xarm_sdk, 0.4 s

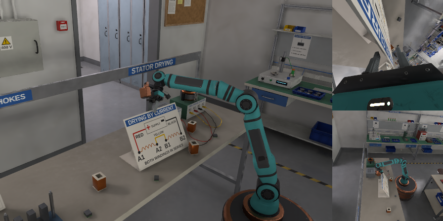R 611 539 260, -46 55 -70, -87 -12 48, 45. Base. Camera -643 1427 949, 72 -57 -40, -60 -80 6
arm.set_servo_cartesian([610.9, 538.7, 259.9, 145.7, 32.6, -102.2])
arm.set_gripper_position(346)
base.move(0.0, 0.0, 0.0)

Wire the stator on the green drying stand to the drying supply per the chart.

arm.set_servo_cartesian([632.1, 497.1, 315.3, 153.2, 37.0, -105.1])
base.move(0.1, 0.0, 0.0)
